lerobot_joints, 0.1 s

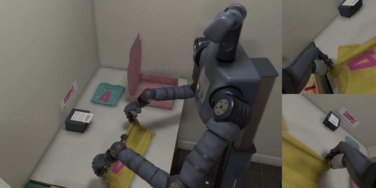R joints -7 16 -16 115 -8 -80 43, 426 -228 86, -7 2 -100, 92 -38 -7, 0, tips 13 40 124, 21 50 125, 1 51 125, -13 47 121, -28 49 109. L joints 36 28 -57 86 30 -57 28, 562 108 87, -6 3 -100, -92 38 7, 0, tips 15 -39 125, 22 -53 126, 6 -52 126, -13 -47 121, -27 -49 110. Torso joints 812. Base. Camera 417 977 1264, -3 -77 -63, -100 3 0
{"right_j1.pos": -7.0, "right_j2.pos": 16.4, "right_j3.pos": -15.6, "right_j4.pos": 115.4, "right_j5.pos": -8.5, "right_j6.pos": -79.5, "right_j7.pos": 42.7, "right_grip.pos": 0, "right_thumb_x.pos": 12.6, "right_thumb_y.pos": 40.4, "right_thumb_z.pos": 124.3, "right_index_x.pos": 21.3, "right_index_y.pos": 50.0, "right_index_z.pos": 125.5, "right_middle_x.pos": 1.2, "right_middle_y.pos": 51.1, "right_middle_z.pos": 125.5, "right_ring_x.pos": -12.7, "right_ring_y.pos": 47.1, "right_ring_z.pos": 121.5, "right_little_x.pos": -28.1, "right_little_y.pos": 48.6, "right_little_z.pos": 109.3, "left_j1.pos": 36.0, "left_j2.pos": 28.0, "left_j3.pos": -57.0, "left_j4.pos": 86.2, "left_j5.pos": 29.7, "left_j6.pos": -57.2, "left_j7.pos": 27.5, "left_grip.pos": 0, "left_thumb_x.pos": 15.5, "left_thumb_y.pos": -39.3, "left_thumb_z.pos": 124.7, "left_index_x.pos": 22.2, "left_index_y.pos": -52.6, "left_index_z.pos": 126.2, "left_middle_x.pos": 6.0, "left_middle_y.pos": -51.6, "left_middle_z.pos": 125.6, "left_ring_x.pos": -12.7, "left_ring_y.pos": -46.8, "left_ring_z.pos": 121.4, "left_little_x.pos": -27.2, "left_little_y.pos": -48.6, "left_little_z.pos": 109.6, "t1.pos": 811.7, "forward.pos": 0.0, "left.pos": 0.0, "turn_left.pos": 0.0}

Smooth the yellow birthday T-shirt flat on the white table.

{"right_j1.pos": -7.9, "right_j2.pos": 16.1, "right_j3.pos": -15.7, "right_j4.pos": 118.3, "right_j5.pos": -8.3, "right_j6.pos": -82.4, "right_j7.pos": 42.4, "right_grip.pos": 0, "right_thumb_x.pos": 20.7, "right_thumb_y.pos": 81.8, "right_thumb_z.pos": 100.4, "right_index_x.pos": 18.4, "right_index_y.pos": 26.1, "right_index_z.pos": 112.6, "right_middle_x.pos": 5.0, "right_middle_y.pos": 38.8, "right_middle_z.pos": 118.6, "right_ring_x.pos": -12.7, "right_ring_y.pos": 47.4, "right_ring_z.pos": 121.4, "right_little_x.pos": -27.9, "right_little_y.pos": 49.4, "right_little_z.pos": 109.3, "left_j1.pos": 35.6, "left_j2.pos": 29.7, "left_j3.pos": -56.6, "left_j4.pos": 89.9, "left_j5.pos": 30.3, "left_j6.pos": -60.1, "left_j7.pos": 28.3, "left_grip.pos": 0, "left_thumb_x.pos": 20.8, "left_thumb_y.pos": -81.1, "left_thumb_z.pos": 100.7, "left_index_x.pos": 18.2, "left_index_y.pos": -27.5, "left_index_z.pos": 113.2, "left_middle_x.pos": 4.6, "left_middle_y.pos": -38.8, "left_middle_z.pos": 118.6, "left_ring_x.pos": -12.7, "left_ring_y.pos": -47.0, "left_ring_z.pos": 121.1, "left_little_x.pos": -27.5, "left_little_y.pos": -49.1, "left_little_z.pos": 109.6, "t1.pos": 811.7, "forward.pos": 0.0, "left.pos": 0.0, "turn_left.pos": 0.0}
